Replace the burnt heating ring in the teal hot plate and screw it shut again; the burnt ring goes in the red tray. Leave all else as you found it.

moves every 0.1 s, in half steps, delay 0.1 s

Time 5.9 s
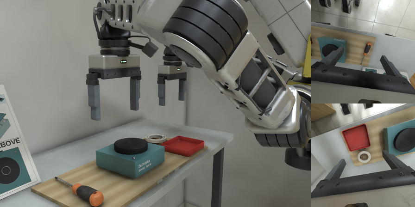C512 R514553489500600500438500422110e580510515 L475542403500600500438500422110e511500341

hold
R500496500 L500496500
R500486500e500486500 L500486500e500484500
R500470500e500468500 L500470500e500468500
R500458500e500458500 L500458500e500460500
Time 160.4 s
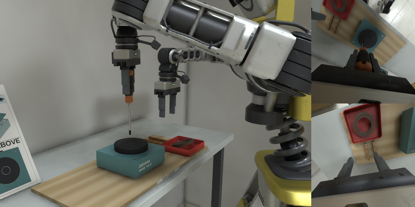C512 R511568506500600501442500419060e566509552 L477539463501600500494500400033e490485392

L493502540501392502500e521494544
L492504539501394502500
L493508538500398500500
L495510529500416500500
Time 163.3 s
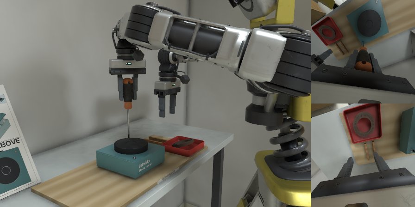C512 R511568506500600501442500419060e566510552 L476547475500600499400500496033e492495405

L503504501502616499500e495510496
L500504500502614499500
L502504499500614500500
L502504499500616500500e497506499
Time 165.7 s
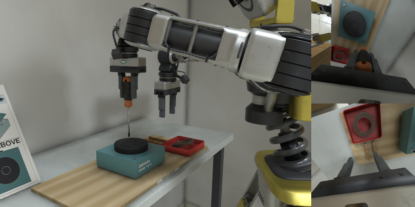C512 R511568506500600501442500419060e566510552 L476546475499600500406499533033e492494405

L498500501499386498500e506492501
L500500500499386498500
L499498498500386500500
L499500498500386500500e502488496
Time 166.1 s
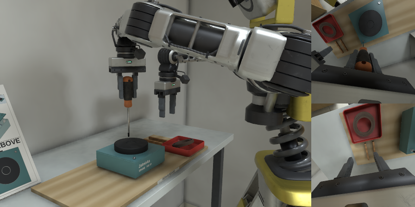C512 R511568506500600501442500419060e566510552 L476546475500600500414500449033e493493405

L497500499500386500500
L500500500500388500500
L500500500500388500500e506486501
L499498498500386500500
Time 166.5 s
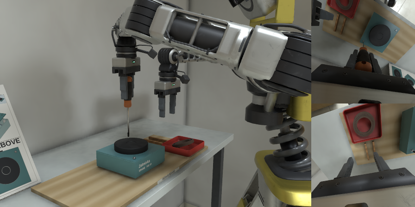C512 R511568506500600501442500419060e566510552 L476546475500600500483500401033e494490405

L501498497500386500500
L501500497500386500500e504486500
L499500498500386500500
L502502499500394500500
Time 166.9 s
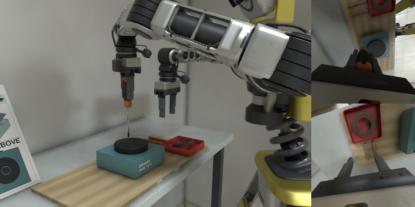C512 R511568506500600501442500419060e566510552 L475546474500600500564500423033e495488405

L502508499500434500500
L499512498500476500500
L500510500
hold
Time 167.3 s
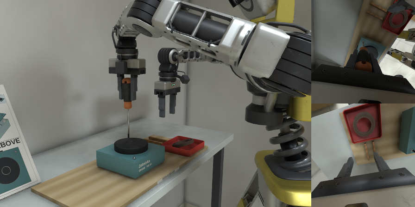C512 R511568506500600501442500419060e566510552 L476547474500600500590500455033e495488405

hold
L498504501500550500500e501500502
L498504501500598500500
L499504503500614500500
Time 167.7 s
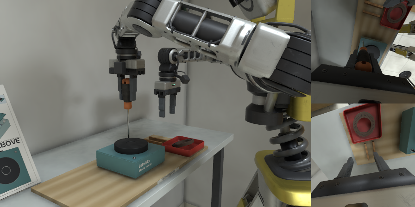C512 R511568506500600501442500419060e566510552 L476547474500600500568500427033e495488405

L499504503500616500500
L499504503500616500500e497512502
L499504503502610499500
L499504503502584499500
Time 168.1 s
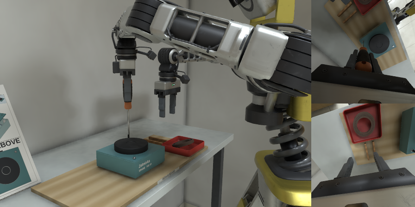C512 R511568506500600501442500419060e566510552 L476547475500600500491500400033e494491405

L501504502500556500500
L501504502501544502500
L501504502501540502500
L498504501502540499500e499500498
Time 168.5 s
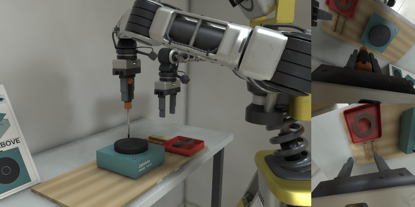C512 R511568505500600501442500419060e566510552 L476547475499600499456499410033e493493405

L498504501502546499500
L501504502500572500500
L502504503501600502500
L501504502502612499500e496508498
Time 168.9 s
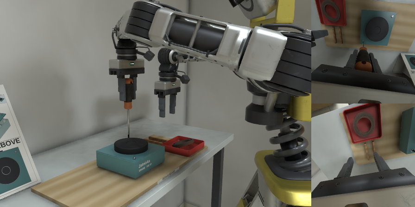C512 R511568506500600501442500419060e566510552 L476547475500600499417499445033e493494405

L501504502502616499500
L503504501502618499500
L503504501500616500500e497510499
L502504499502616499500
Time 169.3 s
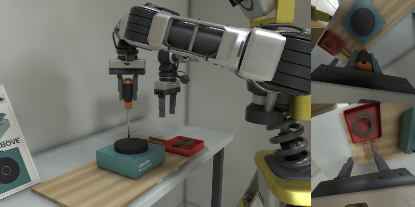C512 R511568506500600501442500419060e566509552 L476547475499600499404500528033e492496405

L502504499502616499500e495508496
L502504499502616499500
L500504500500616500500
L500504500500616500500e497508499
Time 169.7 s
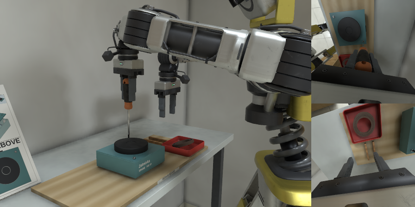C512 R511568506500600501442500419060e566510552 L476547474499600500459500591033e491497404

L500504500500612500500
L500504500502584499500
L500504500502556499500
L500504500502542499500
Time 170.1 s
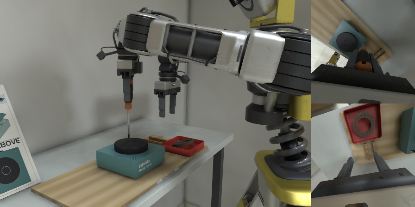C512 R511568506500600501442500419060e566509552 L476547474500600500521500598033e491499404

L500504500500540500500e501496497
L500504500500540500500
L500504500500536500500
L500496500500524500500
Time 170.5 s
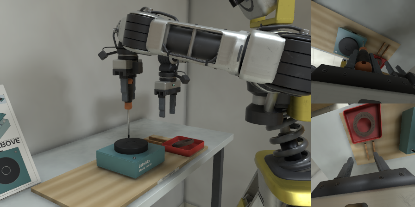C512 R511568506500600501442500419060e566510552 L476547474499600500548500588033e491498404

L500490500500502500500
L500490500500454500500
L501496502500408500500
L501498502500390500500e503492501
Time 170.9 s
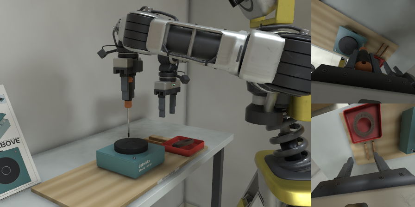C512 R511568506500600501442500419060e566510552 L476546474499600500517500599033e491498404

L501500502500388500500
L501500502500386500500e504490502
L499500503500386500500
L498498501500386500500
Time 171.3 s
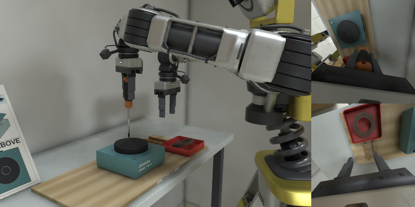C512 R511568506500600501442500419060e566510552 L476546475499600500436500577033e492496405

L498498501500386500500e504490502
L498500501500386500500
L498500501500386500500
L500500500502386499500e501490502
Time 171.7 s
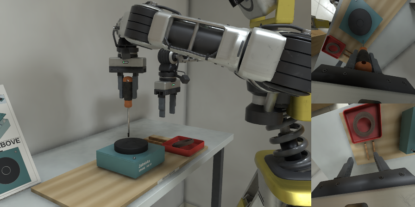C512 R511568506500600501442500419060e566510552 L476546475499600500400499501033e493495405

L500500500500386500500
L497498499500386500500
L497500499500386500500e504490500
L499500498500386500500
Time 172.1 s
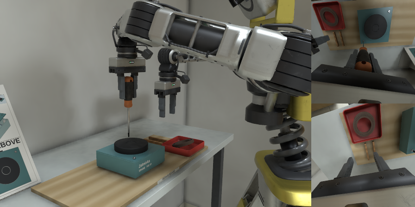C512 R511568506500600501442500419060e566510552 L476546475499600500435500424033e493492405

L500500500500386500500e506486501
L499500498500386500500
L499500498500386500500
L501498497500386500500e504486500
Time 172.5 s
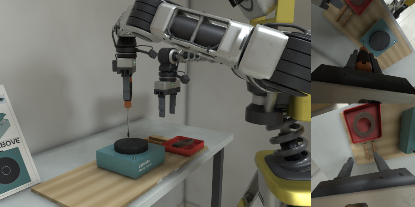C512 R511568506500600501442500419060e566510552 L476546475500600500516500401033e494490405

L501498497500386500500
L502500499500386500500
L499502498500394500500e506486501
L500502500500436500500
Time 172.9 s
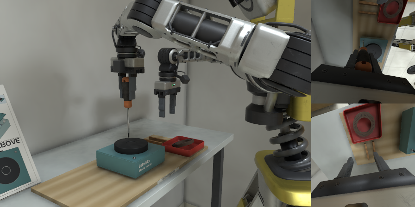C512 R511568506500600501442500419060e566509552 L476546474500600500584500446033e495487405

L500504500500478500500
L500506500
L500506500
L500504500
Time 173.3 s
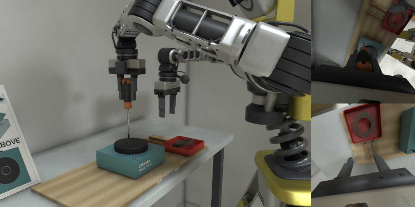C512 R511568506500600501442500419060e566509552 L476547474500600500589500455033e495487405

L500504500
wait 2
L500506500500548500500
L498506501500596500500
L498506501500614500500e494514499
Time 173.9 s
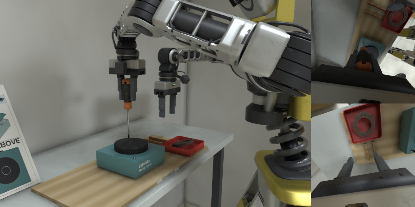C512 R511568506500600501442500419060e566509552 L476547474500600500576500435033e494489405

L498506501502614499500
L499506503500614500500
L499506503500616500500e497512499
L501504502500616500500
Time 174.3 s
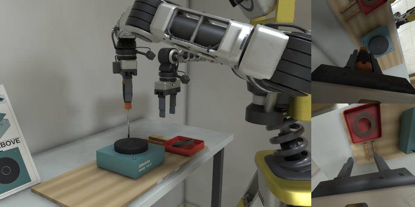C512 R511568505500600501442500419060e566510552 L476547475500600500500500400033e494491405

L501504502502616499500
L501504502502616499500e495512496
L501504502502616499500
L502504503500616500500
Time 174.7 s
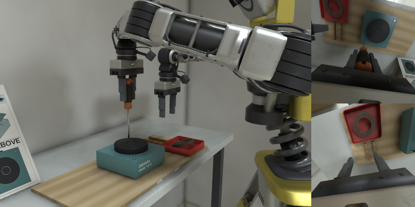C512 R511568505500600501442500419060e566510552 L476547475500600500423500436033e493494405

L503504501500616500500e497508499
L503504501502616499500
L502504499502616499500
L502504499502616499500e494508499
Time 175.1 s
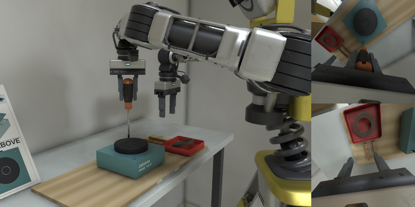C512 R511568505500600501442500419060e566510552 L476547475499600500402499517033e492496405

L502504499502616499500
L502504499500616500500
L500504500500616500500e497508499
L500504500499616498500
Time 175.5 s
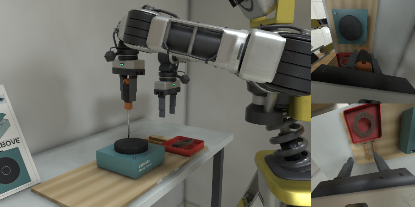C512 R511568506500600501442500419060e566510552 L476547474499600500450500587033e491497404

L500504500500614500500
L501504497502616499500e495506496
L499504498502608499500
L500496500500568500500
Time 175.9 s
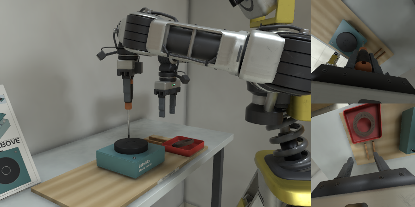C512 R511568506500600501442500419060e566510552 L476547474500600500533500594033e491499404

L500490500500516500500
L500490500500456500500
L500496500500410500500e503490501
L501500502500390500500
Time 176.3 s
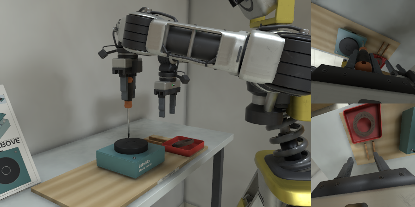C512 R511568506500600501442500419060e566510552 L476546474499600500528500596033e491498404

L501498502499386498500
L501498502500386500500e504490502
L499500503500386500500
L499500503500386500500
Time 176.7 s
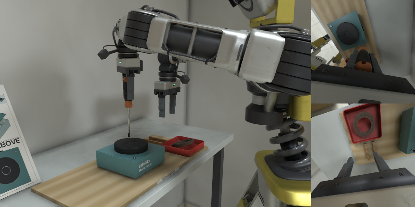C512 R511568506500600501442500419060e566510552 L476546475499600500445500583033e492496404

L498500501500386500500e504490502
L498500501500386500500
L500498500500386500500
L500500500499386498500e504490502
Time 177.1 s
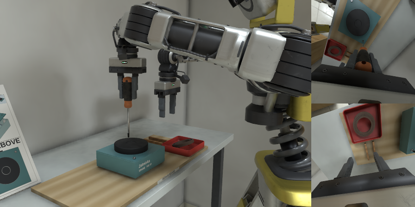C512 R511568506500600501442500419060e566510552 L476546475500600500401500512033e492495405

L497500499500386500500
L497500499500386500500
L499500498500388500500e503490498
L497500499500386500500
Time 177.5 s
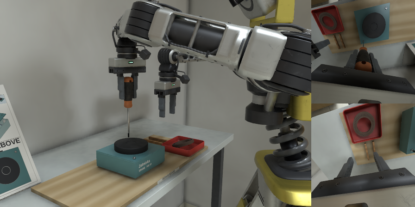C512 R511568506500600501442500419060e566510552 L476546475500600500427500432033e493492405

L500498500500386500500e506486501
L500498500500386500500
L501500497500386500500
L501500497500386500500e504486500
